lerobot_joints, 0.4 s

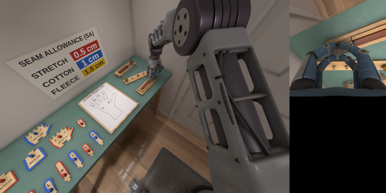R joints -48 58 68 0 55 -112, 765 524 44, 0 -1 -100, -94 34 0, 9, tips 19 -13 146, 18 12 146, -18 10 146, -18 -11 146. Torso joints 392. Camera 276 234 573, 46 35 -82, 60 -80 0
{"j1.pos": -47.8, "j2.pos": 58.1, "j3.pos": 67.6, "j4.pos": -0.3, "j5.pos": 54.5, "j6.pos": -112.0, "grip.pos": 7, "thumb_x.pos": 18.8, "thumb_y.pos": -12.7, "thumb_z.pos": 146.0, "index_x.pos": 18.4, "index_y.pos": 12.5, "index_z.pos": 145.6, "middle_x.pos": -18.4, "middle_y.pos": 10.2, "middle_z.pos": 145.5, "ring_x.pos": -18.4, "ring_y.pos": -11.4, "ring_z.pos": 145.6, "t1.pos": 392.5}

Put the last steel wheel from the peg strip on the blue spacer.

{"j1.pos": -47.8, "j2.pos": 58.1, "j3.pos": 67.6, "j4.pos": -0.3, "j5.pos": 54.5, "j6.pos": -112.0, "grip.pos": 10, "thumb_x.pos": 19.1, "thumb_y.pos": -14.8, "thumb_z.pos": 146.2, "index_x.pos": 18.4, "index_y.pos": 14.4, "index_z.pos": 145.8, "middle_x.pos": -18.4, "middle_y.pos": 12.4, "middle_z.pos": 145.6, "ring_x.pos": -18.4, "ring_y.pos": -13.4, "ring_z.pos": 145.8, "t1.pos": 392.5}
